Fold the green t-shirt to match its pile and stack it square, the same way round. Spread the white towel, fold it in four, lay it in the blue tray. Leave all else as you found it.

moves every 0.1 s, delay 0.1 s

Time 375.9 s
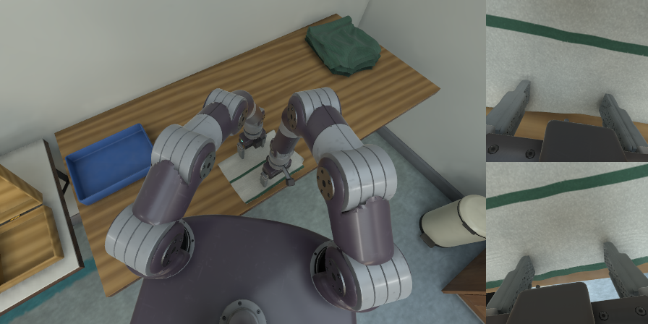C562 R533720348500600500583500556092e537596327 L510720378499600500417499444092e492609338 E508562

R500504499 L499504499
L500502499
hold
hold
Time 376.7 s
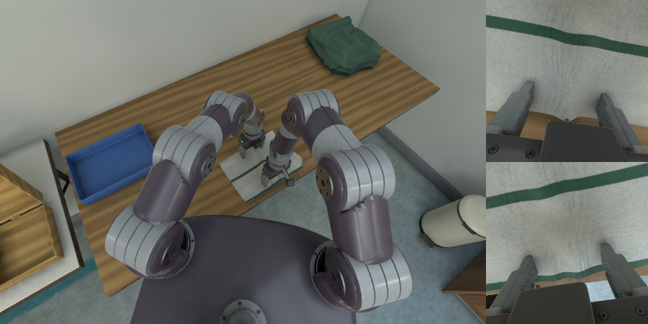C562 R533721348500600500583500556084e537597328 L510721379500600500417500444083e492611339 E508562

R500502499500500500490 L500502499501500500491
hold
R500502499500500500490 L500502499500500500490
L500502499500500499490
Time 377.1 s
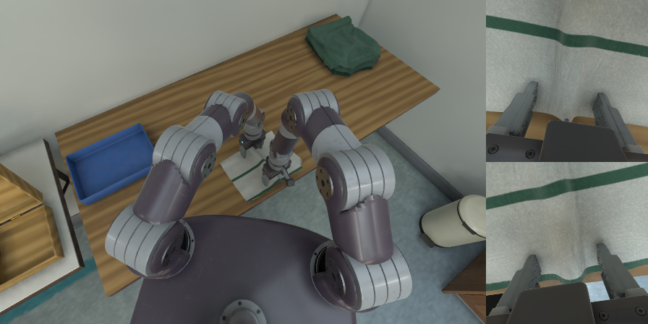C562 R533721348500600500583500556065e537597328 L510721379499600500417499444065e492611339 E508562

hold
R500503499500500500490 L499502499500500500490
L499503499500500500490
hold
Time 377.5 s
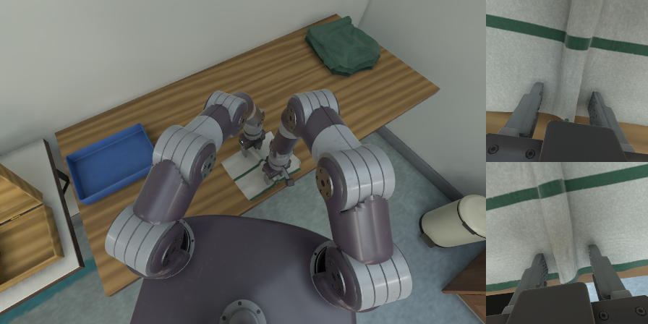C562 R533721349500600500583500556055e537597328 L510721379499600500417499444055e492611339 E508562

hold
R500503499500500501490 L500502499500500500490
L500503499500500500490
hold
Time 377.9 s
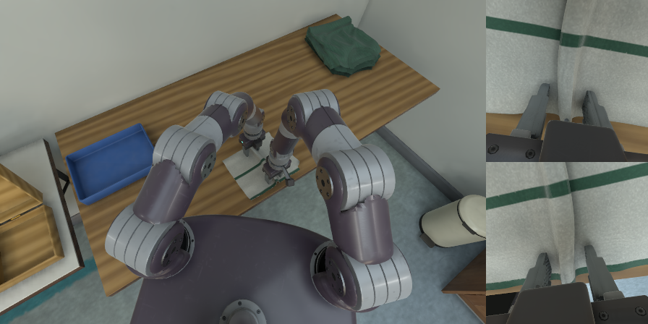C562 R533721349500600500583500556046e537597328 L510721379499600500417499444045e492611339 E508562

R500503499500500500490 L500503499500500499492
R500503499500500500490
L499503498500500500500
hold
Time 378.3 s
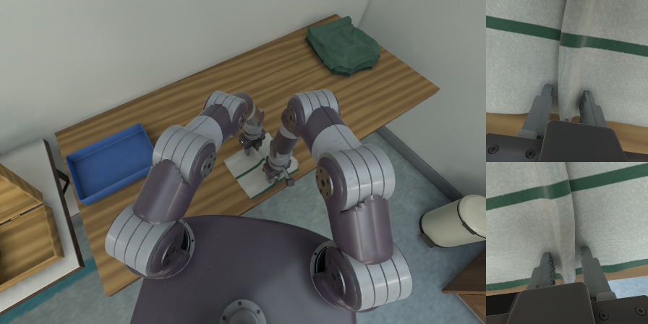C562 R533721349500600500583500556036e537597328 L510721379500600500417500444037e492611339 E508562

R500503498500500500490 L500503498500500500490
R500503498500500500490
hold
hold
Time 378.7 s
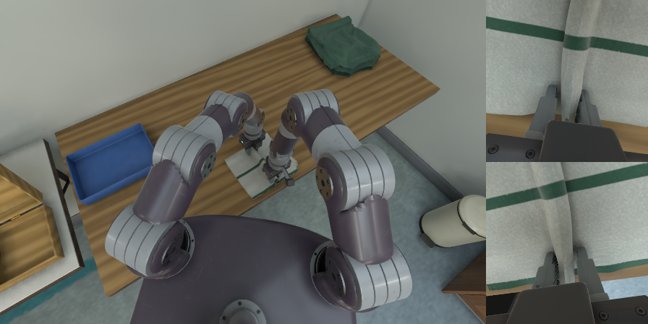C562 R533721349500600500583500556027e537597328 L510721379500600500417500444028e492611339 E508562

R500503498500500500490 L500503499500500500490
R500503498500500500490
R500503498500500500491 L499503498500500500491
hold
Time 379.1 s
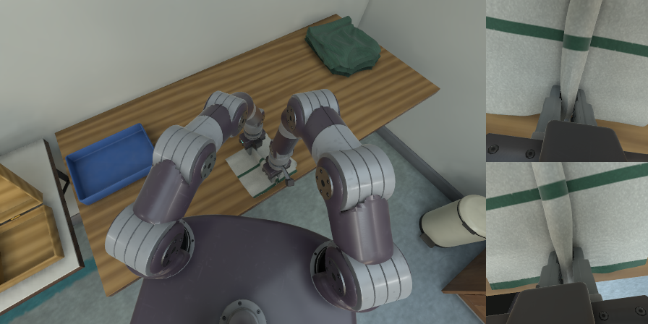C562 R533721349500600500583500556015e537597328 L510721379500600500417500444013e492611339 E508562

hold
R500504498500500501493 L499503498500500500494
R500504498500500501493 L499503498500500500494
R501504498499500500494 L499504498499500500495
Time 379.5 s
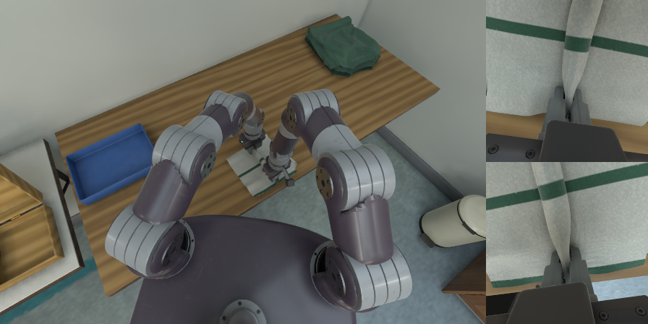C562 R533720349500600501583500556012e537597328 L510721380500600501417501444010e492610339 E508562

R500504498499500500494 L499504498499500501495
R500504498500500500494 L499503498
R500503498
R500502498 L499502498
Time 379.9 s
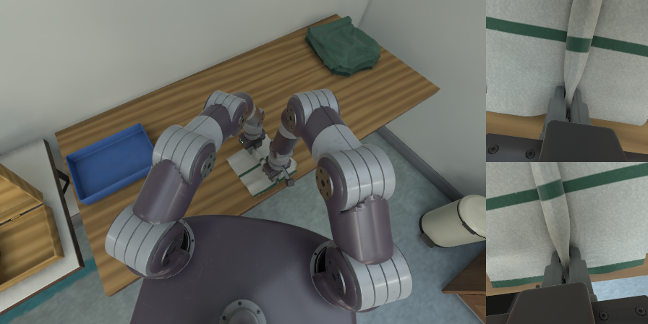C562 R533720349501600501583499556011e537597328 L510721379500600500417500444009e492611339 E508562

R500502498499500501500
L500501499
hold
hold
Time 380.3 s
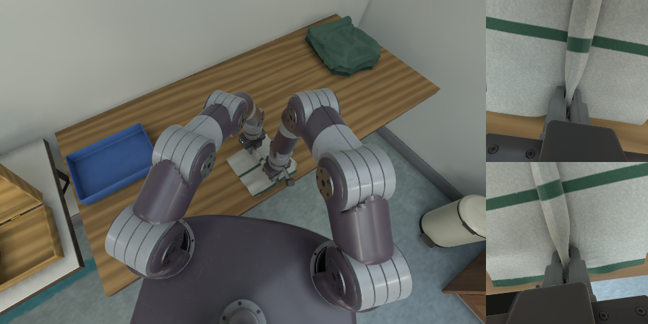C562 R533720349500600500583500556010e537597328 L510721379500600500417500444008e492610339 E508562

R501500499 L500499499
R501496499 L500495498
R500492498500500500495 L500491499
R500487498 L500486499
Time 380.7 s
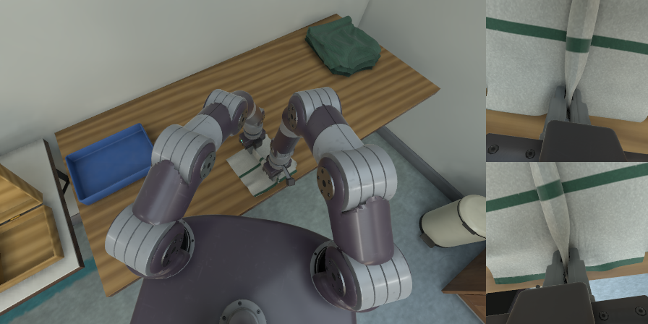C562 R533718348500600500583500556008e537595327 L510719379500600500417500444008e492608338 E508562

R500483499 L499482498
R500482499 L499481498
R500483499 L500483499
R500484499 L500484500
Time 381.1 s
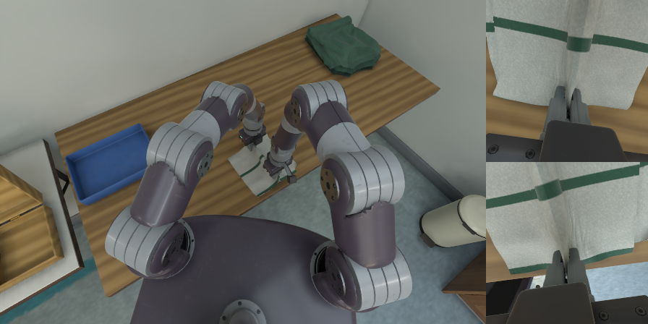C562 R533711348500600500583500556008e538588325 L510712379500600500417500444008e492601337 E508562

R500488500 L500488499
R500493499 L500492499
R500496499
hold
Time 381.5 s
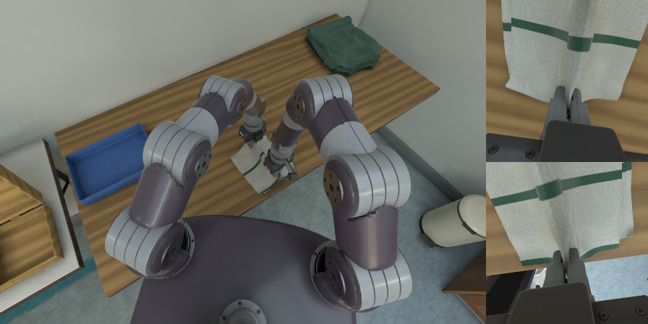C562 R533708348500600500583500556008e538585324 L510708379500600500417500444008e491599337 E508562

hold
hold
R500496499 L500495499
R500491499 L500491499500499500500
R499485499 L500485498
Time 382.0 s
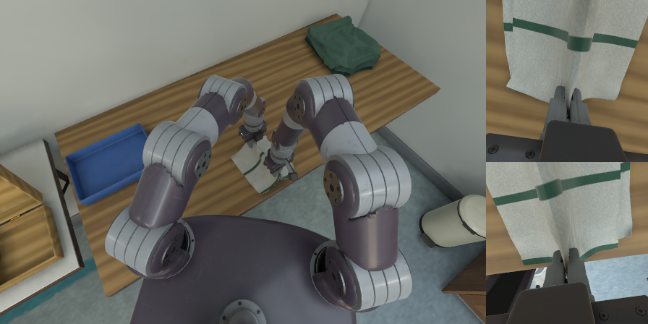C562 R533707348500600500583500556008e538585324 L510707379500600500417500444008e491598336 E508562

R499479499500499500500 L500479499
R500475499 L500475499
R500474499 L499474499500499500500
R500476499 L499475499
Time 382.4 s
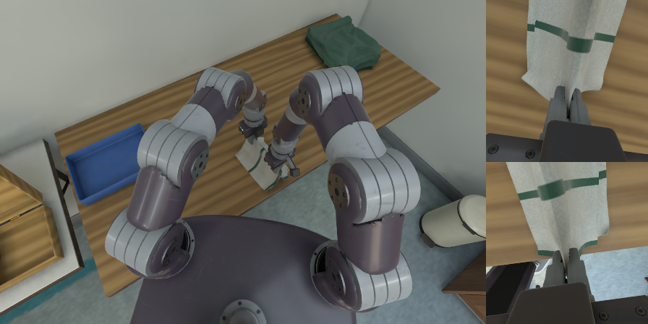C562 R533699348500600500582500557008e538577321 L510699379500600500417500444008e491591335 E508562

R500477499499499500500 L499477499500499500500
R499478499500496500500 L497478497500497500500
R497480498500495500500 L494479495500495500500
R494480497500494500500 L490480492500494500500
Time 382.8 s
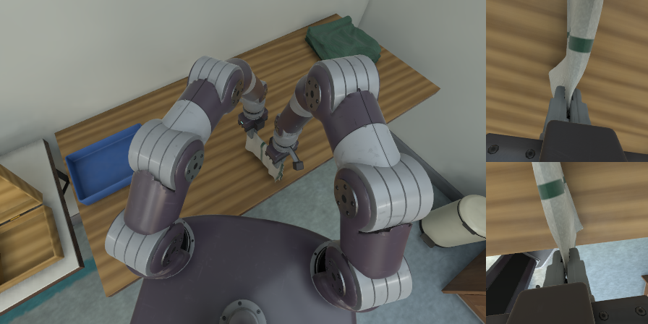C562 R533689348500600500581500559008e539569317 L509689378500600500419500441008e489583333 E508562

R492481496500494500500 L486480490499494500500
R491484495500494500500 L484484489499494500500
R491488495500494500500 L483488488500494500500
R490493494500493500500 L482493487500493501500
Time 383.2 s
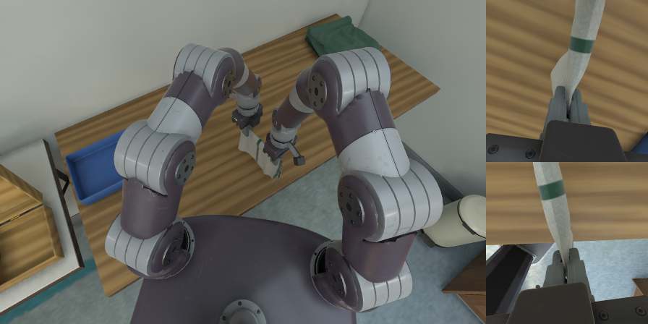C562 R529680346500600500575500567008e538563312 L503681374500600500426500433008e484573329 E508562

R488495493499492500500 L481495486500492501500
R486497492499492500500 L479496484499492500500
R483497491500492500500 L476496482499492500500
R481497490500492500500 L474497480500493500500
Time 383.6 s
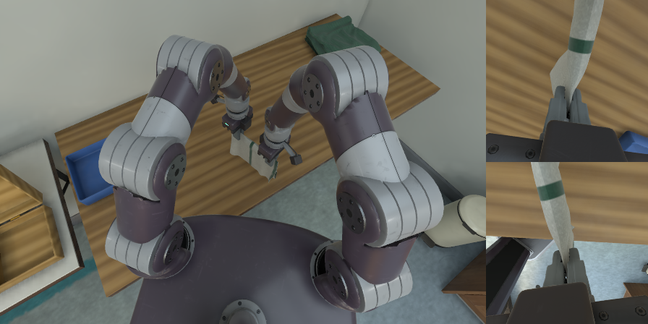C562 R525678344500600500567500574008e535562310 L495679369500600500433500426008e481568326 E508562

R480497488500492500500 L472497478500493500500
R479497488500492500500 L471497476500492501500
R478498488500492501500 L471498476500492501500
R477498488500492501500 L471498476500492500500
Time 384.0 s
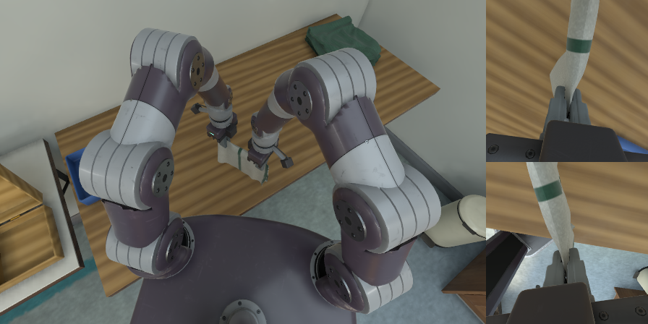C562 R515677339501600500557500582008e529561306 L482678358500600501443501418008e473562321 E508562

R476498487500493500500 L470498475499492500500
R477498487500493500500 L471498476499493501500
R477498487500492501500 L471498476500492501500
R479498488500492501500 L473498477500492501500
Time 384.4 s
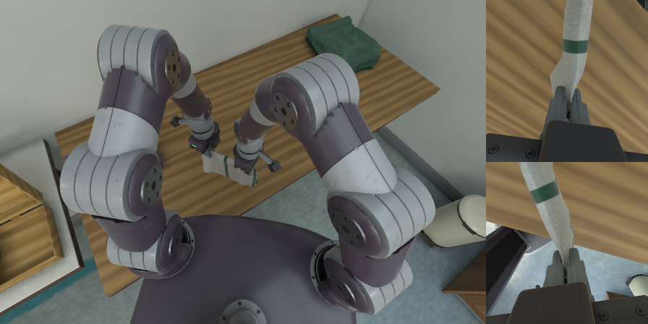C562 R506677334501600500549500587008e524560304 L471678349501600500452501413008e467558317 E508562

R481498489500492501500 L475498479499492501500
R482499489500492500500 L478498480499492501500
R484499490500492500500 L480498483500493501500
R487499492500492500500 L483499486500493500500
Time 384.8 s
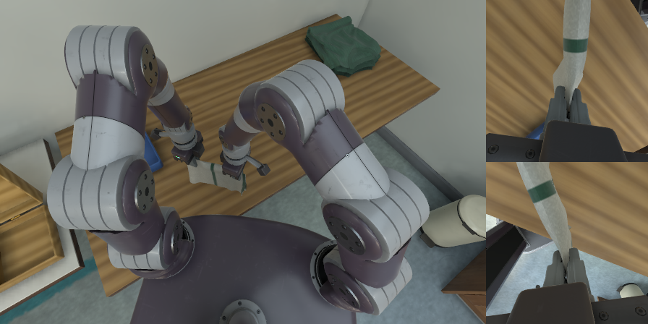C562 R497676330500600500538500593008e519561300 L460677340500600500463500407008e461556313 E508562

R489499493500492501500 L487499487500492500500
R493499495500492501500 L491499491500492501500
R496499497500493500500 L495499494500493501500
R499499498500496500500 L498499497500496500500
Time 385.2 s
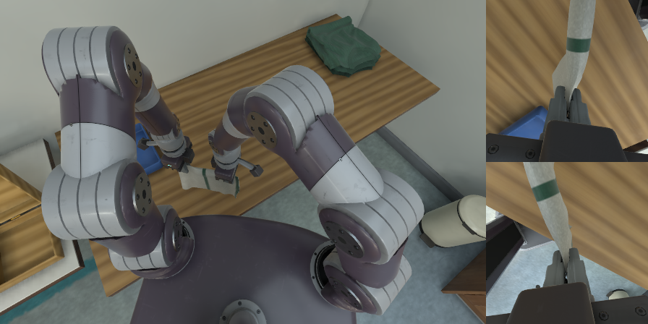C562 R492676327500600500526500597008e517561299 L454677335500600500474500404008e457554311 E508562

L500499499500498500500
hold
R501499499
hold
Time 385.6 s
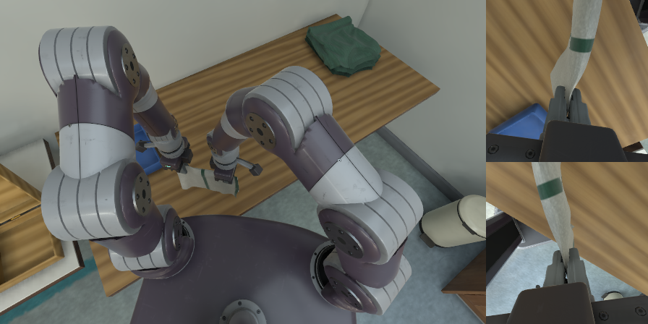C562 R491676327500600500523500597008e516561299 L453677334500600500478500403008e456554310 E508562

hold
L501498498
R502499499 L502498498
hold
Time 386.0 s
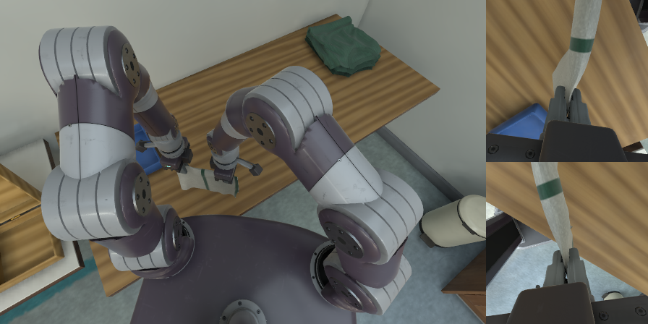C562 R491676327500600500523500597008e516561299 L453677334500600500478500403008e456554310 E508562

hold
hold
hold
hold
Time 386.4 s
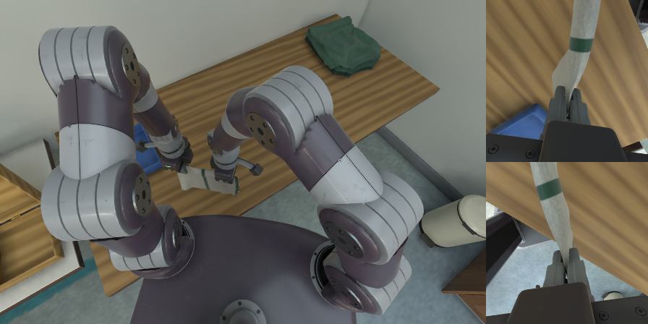C562 R491676327500600500523500597008e516561299 L454677334500600500478500403008e456554310 E508562

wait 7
B503501506
B507502516
B512504528
B517506539
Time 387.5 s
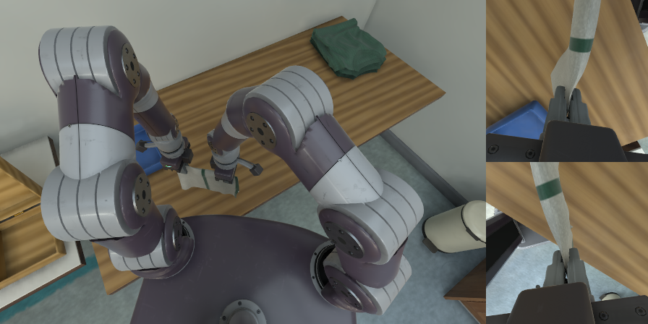C562 R491676327500600500523500597008e516561299 L453677335500600500478500403008e456554311 E508562

B521508548
B524509557
B527510565
B530511570
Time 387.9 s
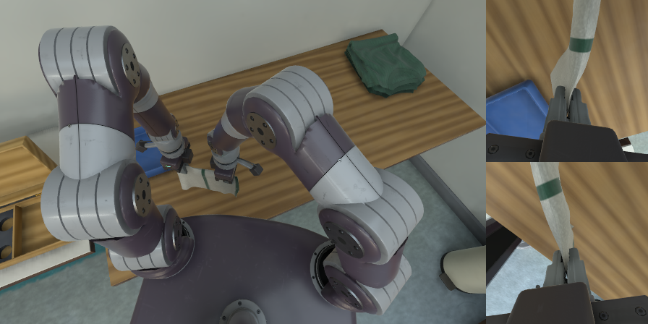C562 R491676327500600500523500597008e517561297 L454677334500600500478500403008e458554310 E508562

B532512575
B533513577
B533513578
B532513575
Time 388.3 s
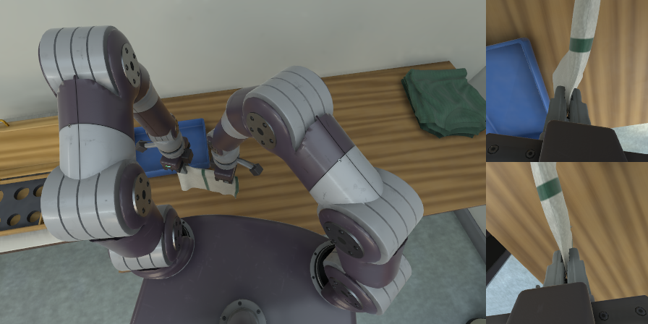C562 R491676327500600500523500597008e517561296 L453677334500600500478500403008e458554309 E508562

B532513574
L500499498 B530511569
B527510564
B523509556
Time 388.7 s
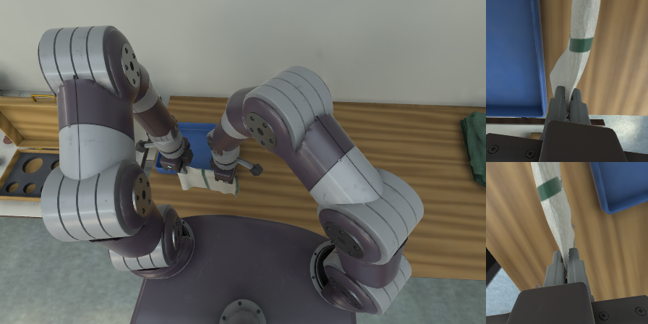C562 R491676327500600500523500597008e518561296 L454677334500600500478500403008e458554309 E508562

B519507546
B516505536
B511504524
B505502512
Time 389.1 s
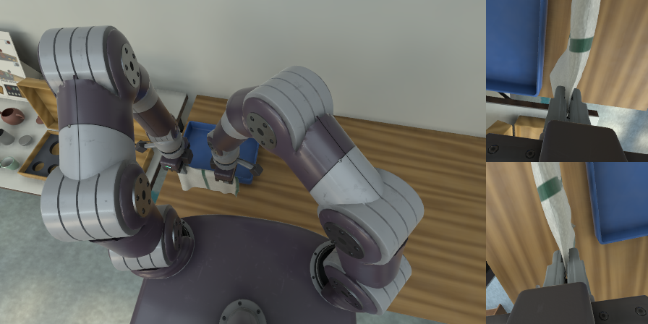C562 R492676327500600500523500597008e517561297 L454677334500600500478500403008e457554309 E508562

hold
hold
hold
hold
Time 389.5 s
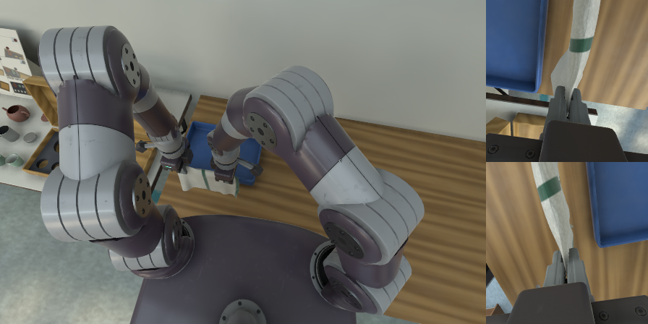C562 R491676327500600500523500597008e516561299 L454677334500600500477500403008e456554310 E508562

hold
hold
hold
hold
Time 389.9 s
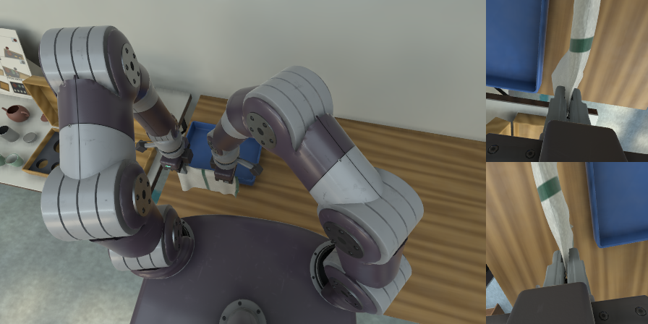C562 R491676327500600500523500597008e516561298 L454677334500600500478500403008e456554310 E508562

hold
hold
hold
hold
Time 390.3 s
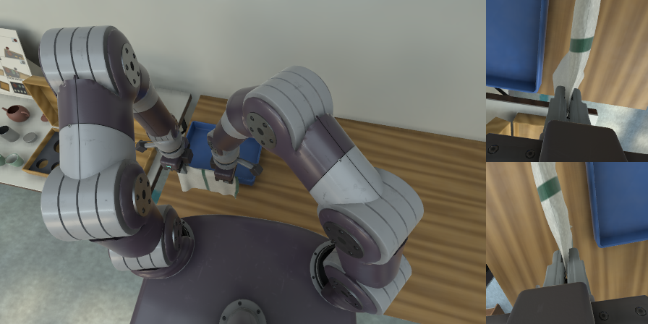C562 R491676327500600500523500597008e516561299 L454677334500600500478500403008e456554310 E508562

hold
hold
hold
hold
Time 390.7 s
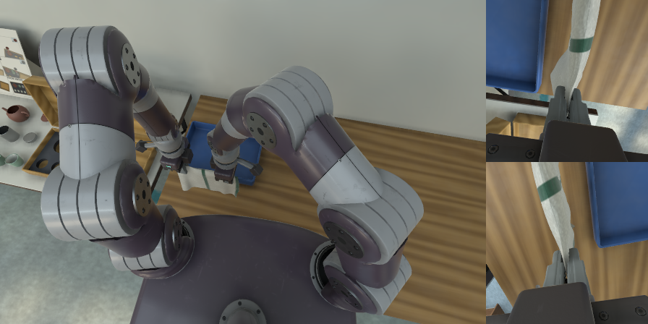C562 R491676327500600500523500597008e516561299 L454677334500600500478500403008e456554310 E508562

hold
hold
hold
hold
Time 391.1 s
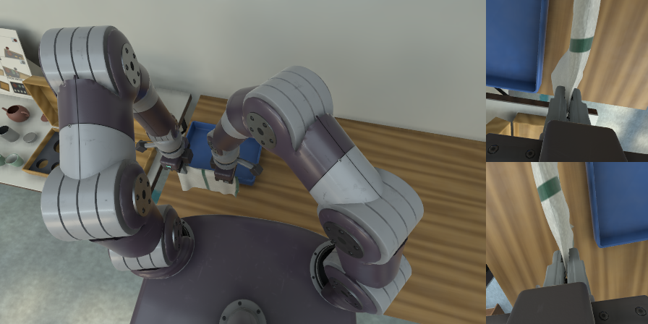C562 R491676327500600500523500597008e516561299 L454677334500600500478500403008e456554310 E508562

hold
R501502501 L501501501
R501505504 L501504503
R501508507500499500500 L501509506500499500500
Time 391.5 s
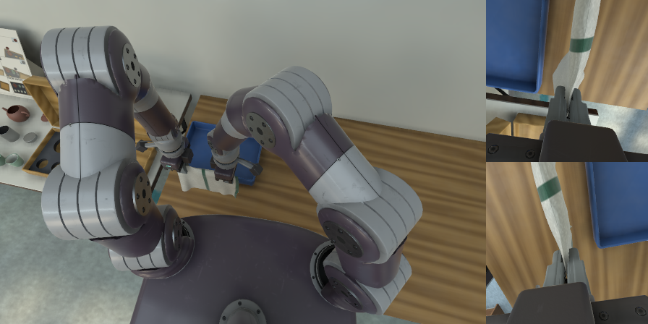C562 R491677328500600500523500597008e516561299 L454677335500600500478500403008e456554311 E508562

R502511510 L502512510
R502513513 L502513512
R502514514 L503513514
R503512515501499501500 L503512514500499500500
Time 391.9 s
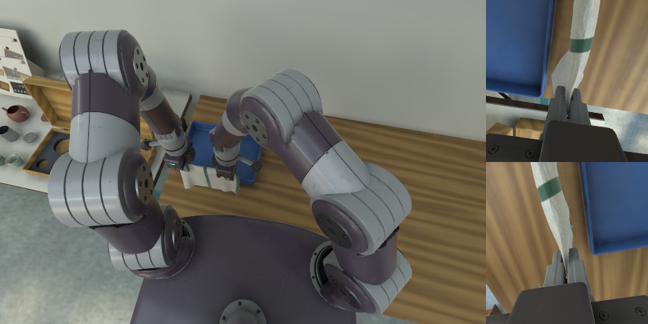C562 R492682333500600500522500598008e515566303 L454683340500600500478500402008e456559316 E508562

R504510515 L503510514
R504508515500499500500 L504507515
R505506516 L505505516
R505504518 L505504518
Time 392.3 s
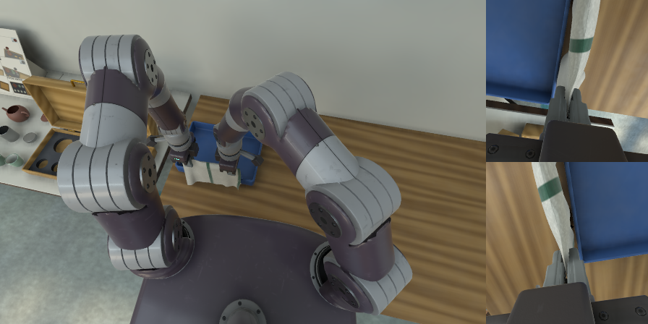C562 R493687341500600500521501598008e516573309 L455688347500600499479499402008e457565323 E508562

R506503519 L506503519
R505503520 L506503520
R505504520 L506503520
R505505520 L505504520
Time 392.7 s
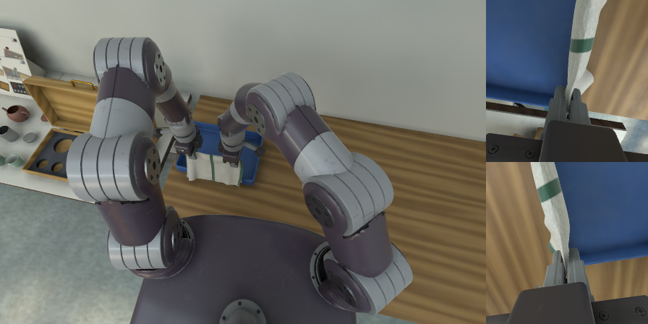C562 R495689349500600499521501598008e517576313 L457690355500600499479499402008e458568326 E508562

R505505519 L505505519501499500500
R505507518 L505507518
R505509517 L505508517
R505510517 L505510517
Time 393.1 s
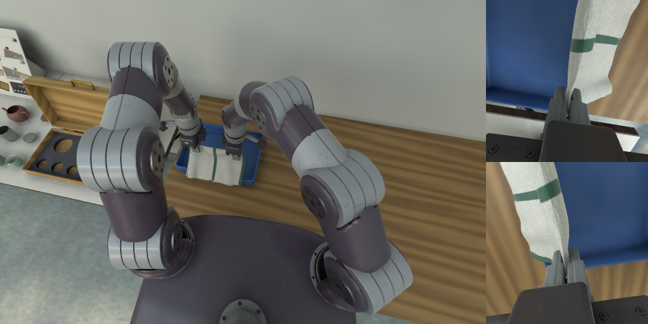C562 R497692358500600499521501598008e519581318 L459693364500600500480500402008e460573331 E508562

R505512516 L505512516
R504513515 L505513515
R503513513 L504513513
R504514512 L504513512
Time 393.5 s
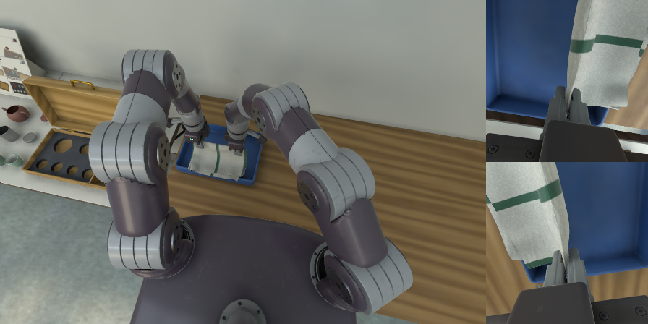C562 R498698365500600499521501598008e520589322 L461699371500600500480500402008e461580335 E508562

R504514512 L504513511
R503514510 L503514510
R503515509 L503514510
R503513508 L503513508
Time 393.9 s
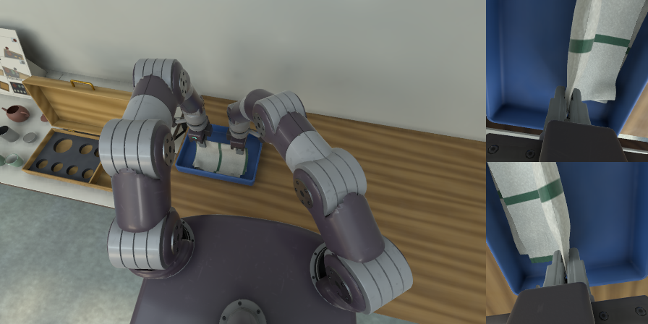C562 R500705370500600499520501598008e520597325 L462705377500600500480500402008e462588339 E508562

R502512506 L502512506
R502510505 L502510504
R502509503 L502508503
R502507502 L502507503
